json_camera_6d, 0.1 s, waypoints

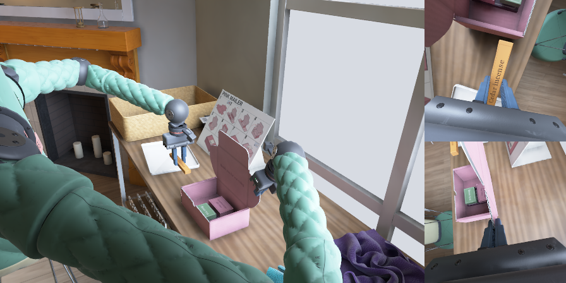R 146 155 1082, -26 54 80, 87 -22 44, 2. L -128 76 1350, 0 89 45, -88 21 -41, 23. Base. Camera 796, 0 -89 -45
{"right": {"position": [0.146, 0.155, 1.082], "rotation": [-0.411, -0.810, 0.418, 0.873, -0.217, 0.437], "gripper": 0.002}, "left": {"position": [-0.128, 0.076, 1.350], "rotation": [0.466, 0.395, -0.792, -0.885, 0.213, -0.414], "gripper": 0.023}, "base": [0.000, 0.000, 0.000]}

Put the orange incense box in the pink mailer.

{"right": {"position": [0.146, 0.156, 1.082], "rotation": [-0.400, -0.811, 0.428, 0.879, -0.207, 0.429], "gripper": 0.000}, "left": {"position": [-0.063, 0.121, 1.244], "rotation": [0.414, 0.408, -0.814, -0.910, 0.189, -0.368], "gripper": 0.020}, "base": [0.000, 0.000, 0.000]}
